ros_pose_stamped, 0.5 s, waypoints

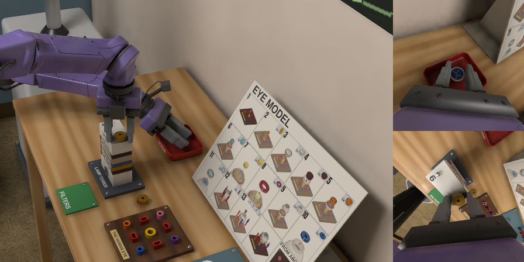R 555 -54 158, 0 0 -100, 91 -41 0, 39. L 759 32 32, 65 -49 -58, -60 -80 0, 34. Camera 229 -1090 998, 36 71 -60, 91 -41 6
right_pose: {position: {x: 0.5545, y: -0.0544, z: 0.1582}, orientation: {x: -0.838, y: -0.545, z: 0.000, w: 0.001}}
right_gripper: {position: 0.0390}
left_pose: {position: {x: 0.7589, y: 0.0316, z: 0.0322}, orientation: {x: 0.843, y: -0.280, z: 0.435, w: 0.147}}
left_gripper: {position: 0.0344}

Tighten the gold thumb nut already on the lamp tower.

right_pose: {position: {x: 0.5550, y: -0.0563, z: 0.1765}, orientation: {x: -0.821, y: -0.571, z: 0.000, w: 0.000}}
left_pose: {position: {x: 0.7587, y: 0.0325, z: 0.0311}, orientation: {x: 0.843, y: -0.280, z: 0.435, w: 0.147}}
left_gripper: {position: 0.0465}
